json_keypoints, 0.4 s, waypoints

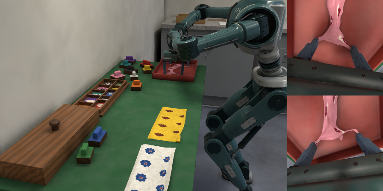R 407 -116 19, -1 1 -100, 99 -16 -1, 101. L 412 78 19, 1 -1 -100, -99 -12 0, 82. Base. Camera 218 1477 490, 23 -89 -40, -97 -25 0
{"right": {"points": [408.4, -116.5, 138.8, 347.6, -106.4, 19.4, 466.8, -125.2, 18.2]}, "left": {"points": [411.2, 78.9, 139.2, 361.1, 71.9, 19.0, 462.7, 84.4, 19.5]}, "base": [0.0, 0.0, 0.000]}

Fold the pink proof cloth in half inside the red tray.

{"right": {"points": [406.5, -115.4, 148.6, 352.3, -105.7, 28.7, 460.4, -124.4, 28.5]}, "left": {"points": [411.6, 78.9, 126.3, 360.3, 72.4, 6.6, 461.9, 84.5, 6.1]}, "base": [-0.2, 0.0, 0.000]}
